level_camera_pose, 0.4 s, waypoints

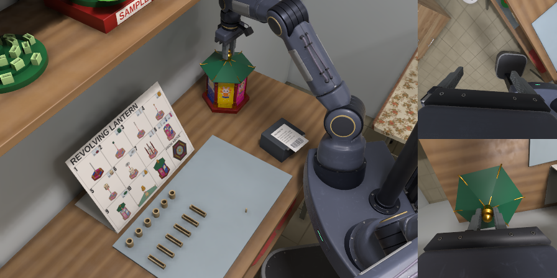R 86 1025 1304, 0 100 0, -66 0 -75, 26. L 199 884 221, 0 100 0, -15 0 99, 110. Base. Camera 1257, 1 76 65, 100 -1 0
R521756576500600500434500425026 L550721305500600500485500599110 B500500500

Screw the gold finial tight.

R521757576500600500400500500018
